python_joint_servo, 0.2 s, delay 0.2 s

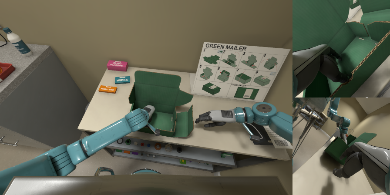R joints 12 63 -36 93 129 -53 -97, 356 -266 76, 8 40 -91, 18 89 41, 25, tips 15 19 124, 15 74 125, 6 43 74. L joints 26 11 -61 97 -1 -69 45, 406 -17 17, 0 -1 -100, -94 35 -1, 42, tips 16 -8 124, 15 -85 126, 6 -44 74. Torso joints 377. Base. Head 0 54. Camera 117 0 624, 58 0 -81, 0 -100 0
right.servo_j([0.212, 1.101, -0.622, 1.628, 2.254, -0.919, -1.694])
right.gripper.move(0.025)
right.move_thumb(0.015, 0.019, 0.124)
right.move_index(0.015, 0.074, 0.125)
right.move_middle(0.006, 0.043, 0.074)
left.servo_j([0.450, 0.201, -1.062, 1.690, -0.015, -1.204, 0.782])
left.gripper.move(0.042)
left.move_thumb(0.016, -0.008, 0.124)
left.move_index(0.015, -0.085, 0.126)
left.move_middle(0.006, -0.044, 0.074)
torso.move(0.377)
base.move(0.000, 0.000, 0.000)
head.move(-0.001, 0.950)

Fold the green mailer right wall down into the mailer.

right.servo_j([0.220, 1.100, -0.623, 1.623, 2.251, -0.923, -1.688])
right.move_middle(0.006, 0.043, 0.075)
left.servo_j([0.440, 0.202, -1.068, 1.664, -0.029, -1.181, 0.791])
left.gripper.move(0.020)
left.move_thumb(0.020, -0.021, 0.124)
left.move_index(0.016, -0.078, 0.126)
